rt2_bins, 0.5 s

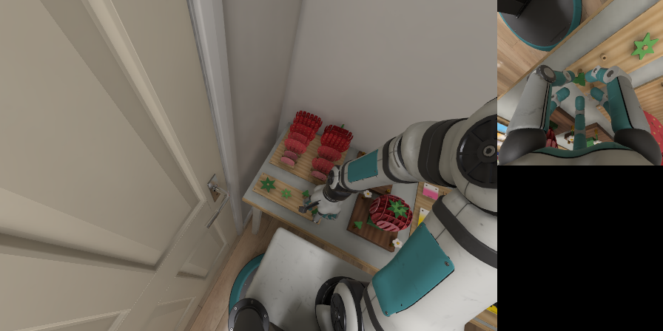R 341 113 75, 0 0 -100, 100 -1 0, 38, tips 0 -27 146, 26 -9 146, 16 22 146, -16 22 146, -26 -8 146. Base. Camera 0 220 831, 44 24 -87, 48 -88 0

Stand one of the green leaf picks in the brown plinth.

0 129 128 110 128 128 128 191 128 128 128 128 128 128 128 128 128 128 128 128 129 128 129 128 128 128
